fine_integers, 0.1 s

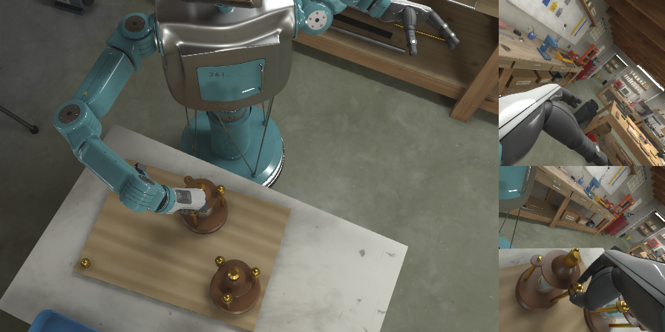R 553 -162 169, 0 -1 -100, 0 100 -1, 9, tips 15 30 124, 15 62 126, 7 44 69. L 381 423 500, 96 22 -15, 25 -94 23, 96, tips 15 12 123, 21 -106 124, 4 -106 125. Camera 1025 -99 1437, -41 7 -91, 16 99 0
55267,-16197,16896,35,31398,-193,851,1478,2966,12423,1521,6232,12562,682,4403,6891,38131,42321,49973,23160,5350,20433,9600,1512,1193,12311,2122,-10563,12425,407,-10616,12531

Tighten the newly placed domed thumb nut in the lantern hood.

55352,-16287,16902,7630,30464,-64,0,1587,4242,12073,1709,4799,12101,682,4403,6591,38206,42326,49947,23170,5372,20430,9600,1511,1191,12312,2123,-10560,12426,407,-10614,12531
